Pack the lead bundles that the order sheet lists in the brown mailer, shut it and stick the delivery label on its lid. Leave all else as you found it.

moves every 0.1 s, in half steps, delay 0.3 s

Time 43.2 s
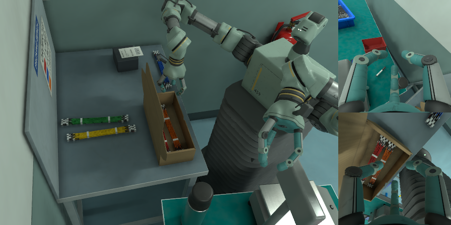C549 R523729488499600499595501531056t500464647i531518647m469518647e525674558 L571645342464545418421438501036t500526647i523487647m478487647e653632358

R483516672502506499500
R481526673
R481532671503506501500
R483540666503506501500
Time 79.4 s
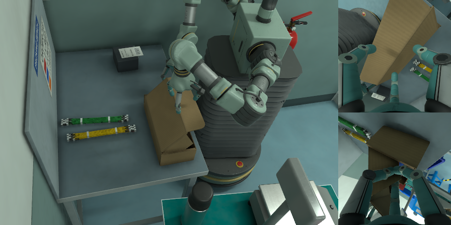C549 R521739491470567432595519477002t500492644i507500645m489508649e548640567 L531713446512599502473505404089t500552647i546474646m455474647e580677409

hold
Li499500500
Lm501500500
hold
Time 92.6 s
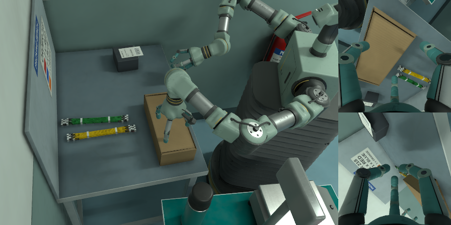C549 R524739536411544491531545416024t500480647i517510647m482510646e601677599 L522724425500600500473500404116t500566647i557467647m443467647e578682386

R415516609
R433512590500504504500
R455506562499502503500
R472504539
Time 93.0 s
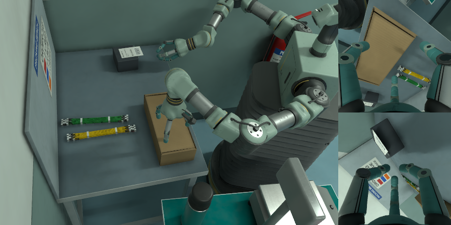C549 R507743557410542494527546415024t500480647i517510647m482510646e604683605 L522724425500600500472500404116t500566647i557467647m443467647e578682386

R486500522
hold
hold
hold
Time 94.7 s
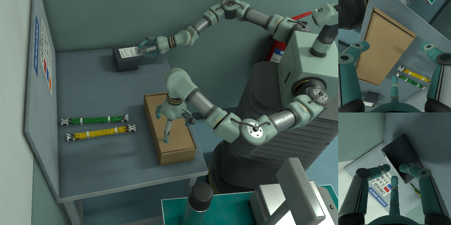C549 R486748567406534495522547415024t500480647i517510647m482510646e598695597 L521724425500600500472500404116t500566647i557467647m443467647e578682386

hold
R503498501t500505500i496497500m504498500 L502498504t500494500i496503500m504502500
R503500501
Rt500505500i495497500m504498500 L501500506i496503500m504502500
R504500500t500505500i495497500m504498500 L501500506i495502500m504502500
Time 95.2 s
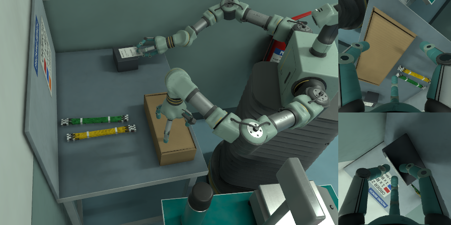C549 R485748567406534495522547415022t500481647i516510647m483510646e597695597 L521724425500600500472500404114t500565647i557467647m443467647e578682386

Rt500505500i495497500m504498500 L499500507i495502500m504502500
Rt500505500i495497500m504498500 L501500506t500499500i495503500m504502500
R503498501t500505500i495497500m504497500 L501500506t500497500i495503500m504503500
Rt500505500i494497499m504497500 L500500504t500496500i495503500m504503500
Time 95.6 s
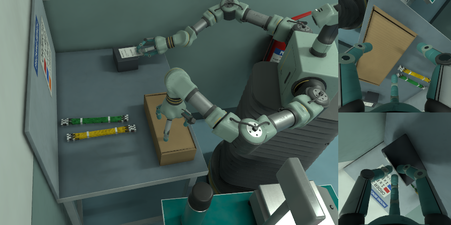C549 R485748567406534495522547415009t500488647i511506647m488507647e597696597 L521725426500600500472500404103t500560647i551470646m449470647e578682387

Rt500506499i498499499m505497500 L500500504t500496500i495503500m504503500
Rm506498500 L498500505t500497500i495503500m504502500
R502494499t500504498i494496497m504499498 L499500507t500497500i496503500m504502500
R502486499t500508496i489493494m508496495 L499500507t500497500i496503500m504502500
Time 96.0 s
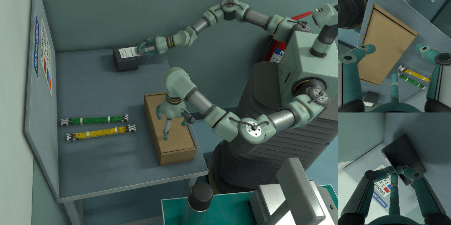C549 R485748567406534495521548415003t500492648i509506648m491504647e598696597 L521725427500600500472500404092t500557647i545474646m453473647e577683387

R504466500t500511493i484490490m513494491 L501500506t500496500i496502500m504502500
R509442500t500513493i483489489m514493490 L501500506t500496500i496502500m504502500
R513422499t500509495i488492493m509495494 L501500506t500495500i496502500m504503500
R517412490e506426499 Lt500495500i496502500m504503500
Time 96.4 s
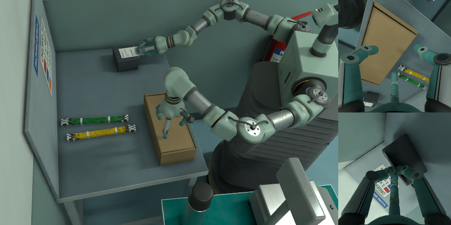C549 R485747567406534495522547415000t500493647i507505647m494503646e598695597 L520726427501600500473500404082t500553647i540477646m458476647e577683388

R529422452e497426484 L501500506t500495500i496502500m504503500
R541440407499500498500e489436470 L501500506t500495500i496502500m505502500
R554464368e478454455 L498500505t500495500i496502500m505502500
R562482347498502496500 L498500505t500495500i496502500m505502500
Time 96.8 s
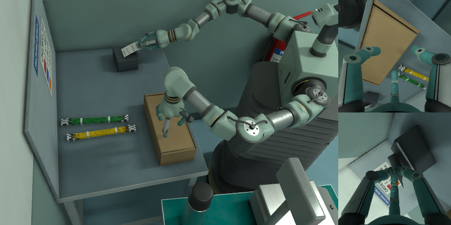C549 R487735565406534495521547415000t500494647i507505647m493503646e599684598 L520726428500600500473500404071t500547647i536479647m462479647e576683388

R569492337 Lt500495500i496503500m504503500
R572498334 L501500506t500495500i496503500m504503500
R573498336501500497500e454494407 L501500506t500494500i496503500m505503500
R572496334e452494394 L501500506t500494500i496502500m505503500
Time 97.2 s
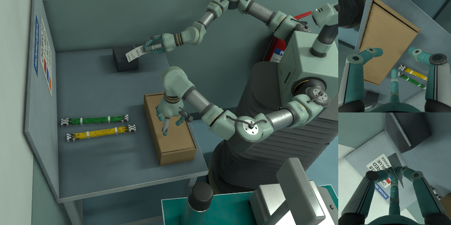C549 R496731543407535496522546414000t500494647i507505647m493503646e595678591 L519727429501600500472500404060t500540647i531482647m468481647e576683389

R570490335e455488382 L501500506t500494500i496502500m505503500
R569486333501500497500 L501498506t500494500i496502500m505503500
R567484332 L499498507t500494500i496502500m505503500
R562480332 L499498507t500494500i496502500m505503500
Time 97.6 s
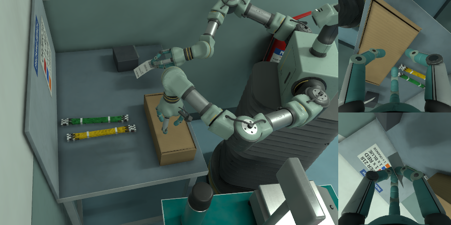C549 R506731517407536496522547414000t500494647i507505647m493503646e588676576 L519727430501600500472500404046t500533647i526485647m473485647e575683390

R561480330499500498500e480496349 L499498507t500494500i496502500m505503500
R560480332498502496500 L501500508t500494500i496502500m505503500
R564476335500502496500 L501500508t500494500i496502500m505503500
R562478347499502494500 L501500508t500494500i496502500m505503500
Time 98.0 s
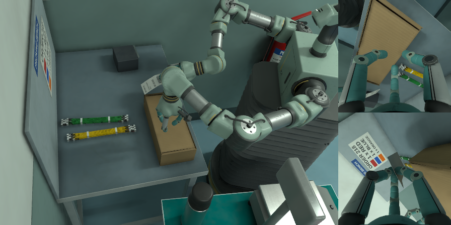C549 R516728490407538496523547414000t500494647i507505647m493503646e583675554 L518727431500600500473500404033t500525647i522487647m479488647e575684391

R553496384500500491500 L501500506t500494500i496503500m505503500
R535516427500500489500 L501500506t500494500i496503500m505503500
R519528465500500491500 L500500509t500494500i496503500m505503500
R509530487500500491500 Lt500494500i495502500m505503500
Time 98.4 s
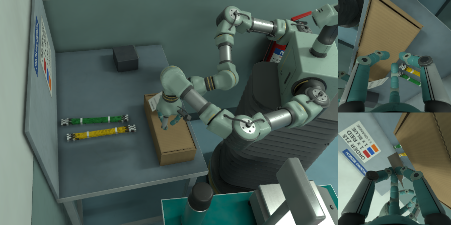C549 R525726465409540497523546414000t500494647i507505647m493503646e584674531 L518728431500600500472500404020t500517647i517490647m485492647e574684392

L501498506t500494500i495502500m505503500
R504510500 Lt500494500i495502500m506503500
Lt500494500i495503500m506503500
Li495503500m504502499
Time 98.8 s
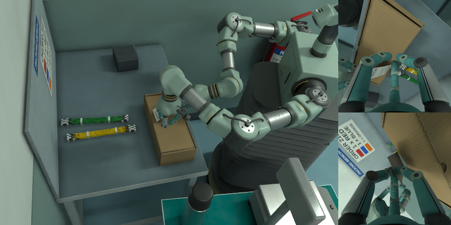C549 R527731460411545497525545414000t500494647i507505647m493503646e584676527 L518728432500600500472500404007t500510647i512493647m491495647e574684392

Lt500497499i495503500
Lt500496498i498502498m504503497
Lt500495497i496503497m507505496
Lt500494497i495503497
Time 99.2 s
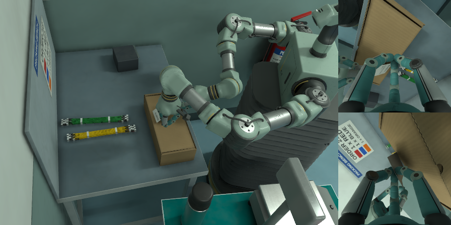C549 R527731460411546497526545414000t500494647i507505647m493503646e584677527 L518728432500600500472500404000t500507648i508495648m493495648e574684392

Li495503497m507505496
R502496504 Lm507505496
hold
Lt500495497
hold
Lm506504496
hold
Lt500496498
